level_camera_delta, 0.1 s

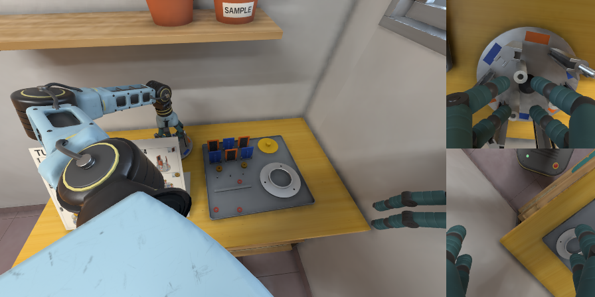R 331 308 74, 0 100 0, -85 0 53, 112, tips 19 -66 131, 19 66 131, -19 66 131, -19 -66 131. L -221 562 539, 1 100 0, -98 1 -20, 21, tips 19 18 131, 19 -19 131, -19 -18 131, -19 18 131. Base. Head 49 50. Camera 1469, 0 77 64, 100 0 0

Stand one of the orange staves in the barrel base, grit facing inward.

R500500500500500500500i500500500m500500500 L511450499500524500501t500500500i500500500m500500500r500500500 B500500500 E499500
